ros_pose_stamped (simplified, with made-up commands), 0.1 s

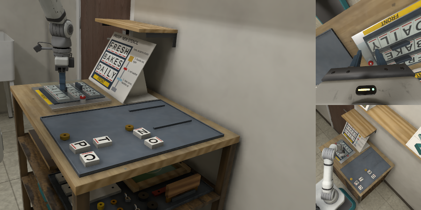R 462 309 90, -1 0 -100, 39 92 0, 41. Base. Camera 72 -747 434, 61 71 -35, 78 -62 9
pose: {position: {x: 0.4624, y: 0.3087, z: 0.0903}, orientation: {x: -0.196, y: -0.981, z: -0.002, w: 0.004}}
gripper: {position: 0.0406}
base: {forward: 0.0000, left: 0.0000, turn_left: 0.000}

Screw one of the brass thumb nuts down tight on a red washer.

pose: {position: {x: 0.4389, y: 0.2457, z: 0.0899}, orientation: {x: -0.170, y: -0.985, z: -0.001, w: 0.008}}
gripper: {position: 0.0411}
